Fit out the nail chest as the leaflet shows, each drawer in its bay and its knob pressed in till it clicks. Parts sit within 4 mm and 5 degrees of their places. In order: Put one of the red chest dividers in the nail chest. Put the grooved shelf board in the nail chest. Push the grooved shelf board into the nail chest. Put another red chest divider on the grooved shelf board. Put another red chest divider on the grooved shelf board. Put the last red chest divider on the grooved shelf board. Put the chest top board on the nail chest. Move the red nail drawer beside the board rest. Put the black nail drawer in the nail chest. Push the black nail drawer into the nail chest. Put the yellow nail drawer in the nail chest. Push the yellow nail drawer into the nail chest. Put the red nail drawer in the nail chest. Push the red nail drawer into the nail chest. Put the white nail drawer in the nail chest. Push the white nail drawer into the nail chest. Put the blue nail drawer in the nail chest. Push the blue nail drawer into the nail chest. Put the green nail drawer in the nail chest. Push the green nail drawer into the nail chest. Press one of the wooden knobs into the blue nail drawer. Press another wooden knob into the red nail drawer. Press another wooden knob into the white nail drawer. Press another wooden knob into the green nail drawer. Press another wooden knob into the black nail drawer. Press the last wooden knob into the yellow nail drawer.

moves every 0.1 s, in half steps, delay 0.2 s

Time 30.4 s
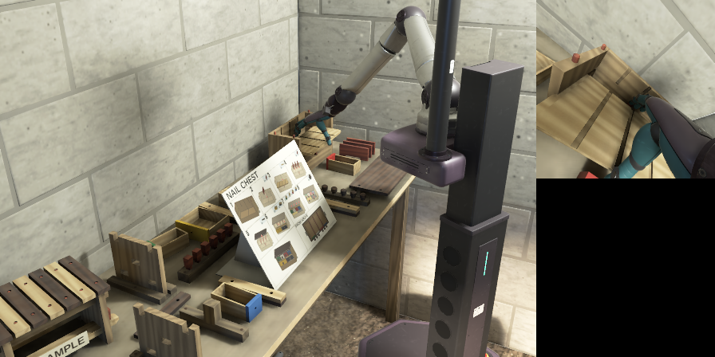C526 R539708767494600506413492549096t515474615i521619616m504619618r487619614l472614595e617590727

hold
hold
R504498500
hold
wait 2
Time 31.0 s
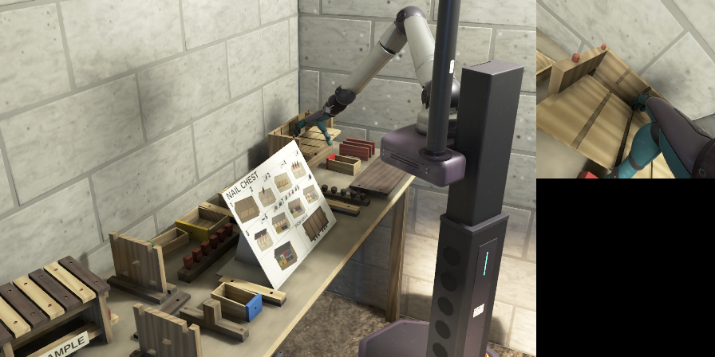C526 R539708767494600506413492549096t515475616i521618616m504619617r487619614l472615595e617590727

hold
R503494497503500508500
R506490496509500516500
R510482495515500527500
R511476494521498534500
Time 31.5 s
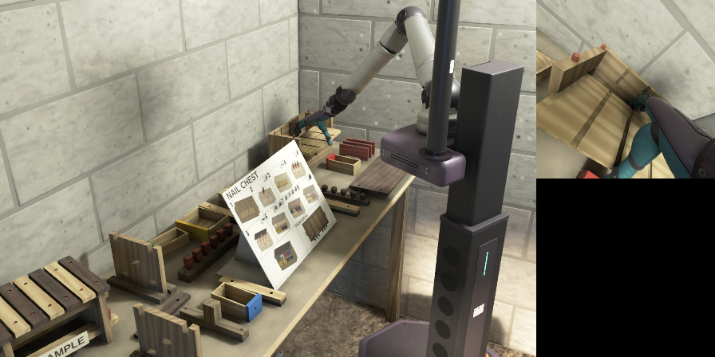C526 R539708768494600507413491549096t515475616i521618616m504619617r487619613l472615595e618591728

R510472495523500539500
R508470497524500544500
R503470499521500545500
R499472504519500546500
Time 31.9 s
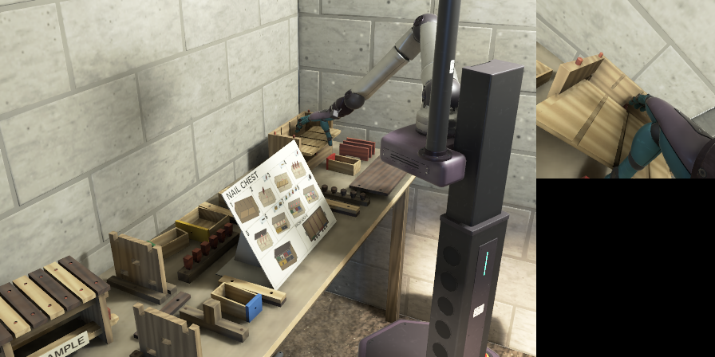C526 R540705767478596516416473547096t515475616i521618616m504619617r487619613l472615594e635599731

R493474508518502541500e602650490
R484478513515502534500t500501500
R474486518510502523500
R466492521
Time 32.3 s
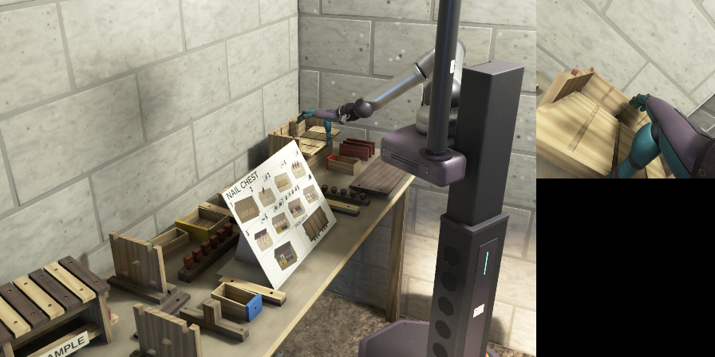C526 R539700768456586527426449543096t515474616i521618616m504619617r487619613l472615594e656620732

R468498517
R472498513
R483500506
hold
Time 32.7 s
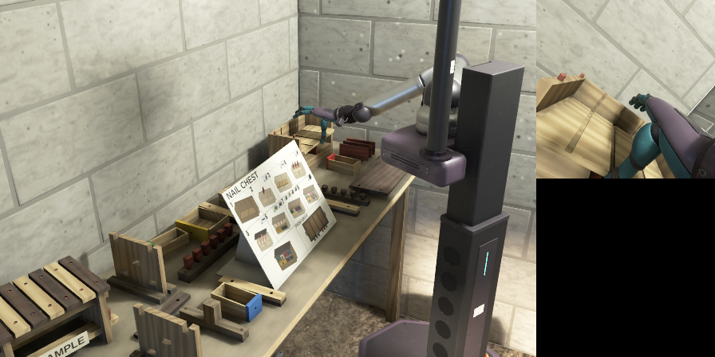C526 R534698771448580531431440541096t515475616i521618616m504619617r487619613l472615594e658632732

hold
hold
hold
hold
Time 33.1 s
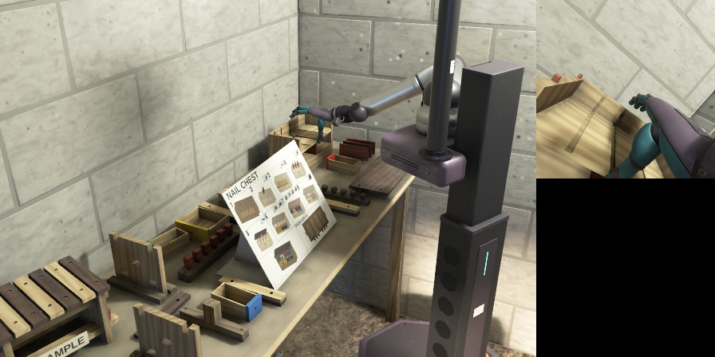C526 R532698772448580531431440541096t515475616i521618616m504619617r487619613l472615594e656632732

hold
hold
Rt500500499
R498498499
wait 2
Rt501499500
Rt502499500
R509494493
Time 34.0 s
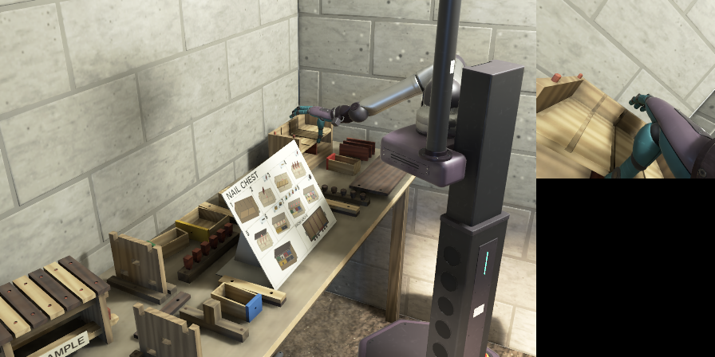C526 R532698773448580531432440541096t516475615i521618616m504619617r487619613l472615594e655632732

R521486485t500500501
R532480478
R537476476502500501500t499501500
R531480480
R520486488t499500500
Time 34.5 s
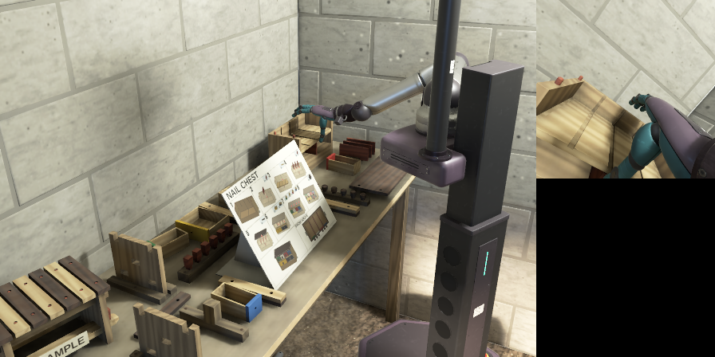C526 R535696771448580531432439541096t516475616i521618616m504619617r487619613l472615594e658630732

hold
hold
hold
hold
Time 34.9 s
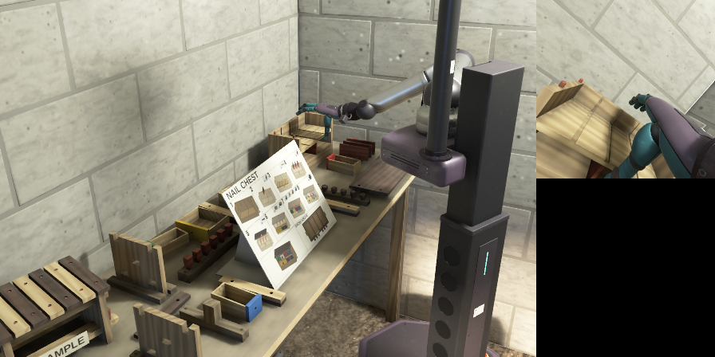C526 R538694769448579531432439540096t515475616i521618616m504619617r487619613l472615594e662628730

Rt500501501i500499502m500499501r500498501
Rt500505504i501495505m501496503r500477505l500493505
Rt501509506i502489507m502492506r500439493l502464512
Rt502511506i502489506m502490507r502428465l506433494
Rt500508504m501491505r503450450l507436462
Ri501497501r502483464l504465455
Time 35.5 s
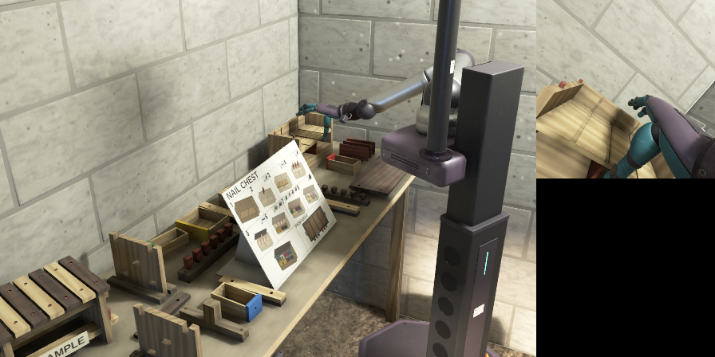C526 R538694769448579531432439540096t515479619i522614621m505615621r487589618l473602603e662628730

Rr501498484l502493471
Rr500500495
hold
Rl500500499
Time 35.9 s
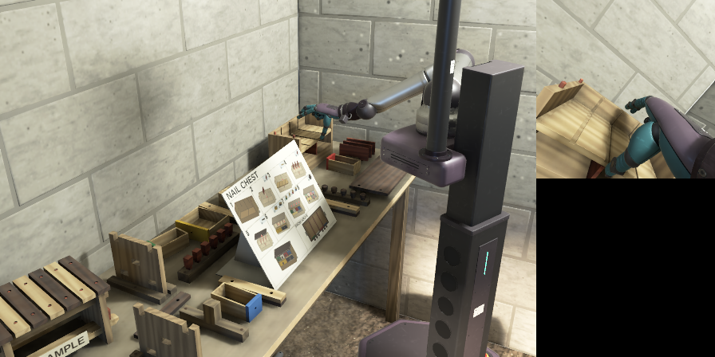C526 R538694769448579531432439540096t515488623i524606624m506606626r490540569l479539563e662628730

Rr500500499l500500499
R506500500498504499500t500517502i500485502m500489500
R519504505494516498500t500518502i500484502m500488500
R535508514489530496500t500515501i500487501m500489500
R553510523483544493500t500512500i500491500m500489500
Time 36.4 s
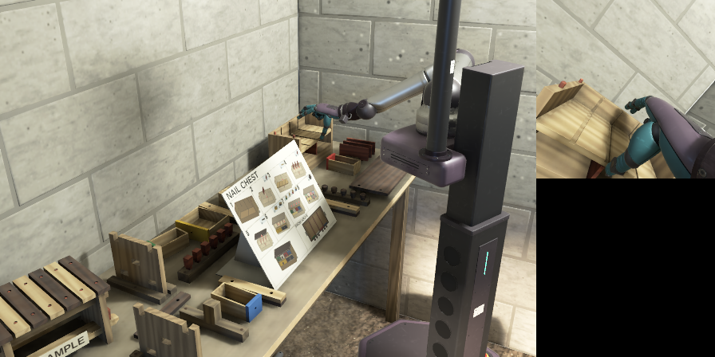C526 R538694769448579531432439541096t515491623i524602625m506603626r490540566l479539560e662628730

R569510531479554492500t500513500i500491500m500488500e470422501
R579510533475562492500t500514500i500491500m500488500e468424498
R586512538473568492500t500511500i500490500m500488500e469428497
R588512538471572491500t500509500i500489500m500488500e465438497
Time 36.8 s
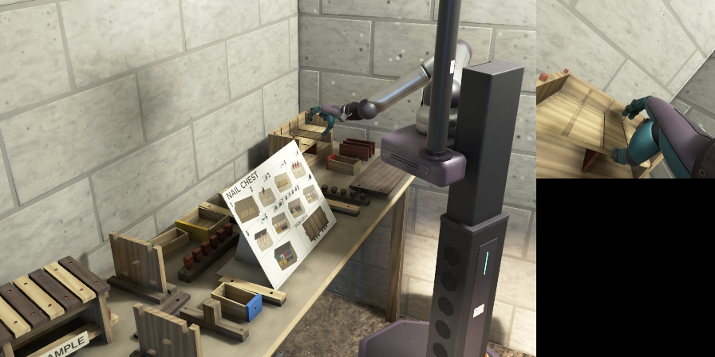C526 R545696772456583534440445558059t515512625i524585626m506587626r490540566l479539560e658618730

R588514538471572493500t500509500i500486500m500487500e465446497
R588514538470572495500t500502500i500496500m500494500e465454497
R587520540471572497500t501509498i499493498m500495498r500500499l500500499e472470500
R587528540471572502500t500503499i500495499m500496499r500500501l501500500
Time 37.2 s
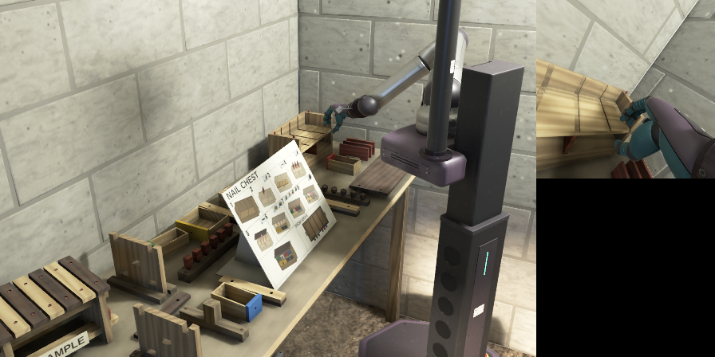C526 R560698779473590534466458584031t515524625i524571626m506571626r490540566l479539560e654608730

R585536540472572506500t500509498i499492499m500495499r500500499l500500499
R584542539472572511500t502519494i499489497m500490497r500500497l500501498
R579542535475568514500t500499501i500500501m500499501r500500501l500500501e503530508
R573540533478564513500t500501500i500499500m500498500r500500501l501500500e508536507
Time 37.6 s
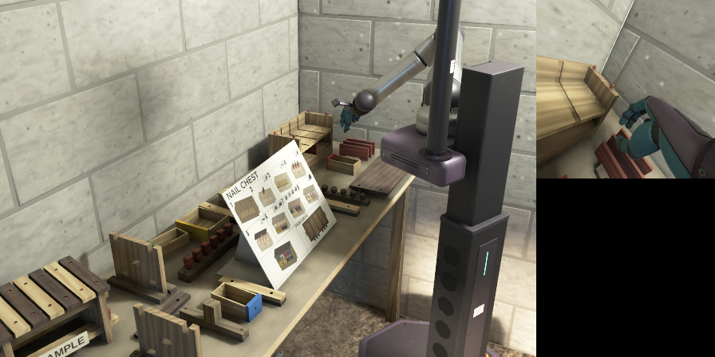C526 R575703785485595527503473596018t515531623i524563625m506565625r490540566l479539559e650605730

R565536527480556512500t498489504i501506502m500504502r500500502l501500501
R551530522484544509500t499494502
R537520514489532506500
Ri500501500
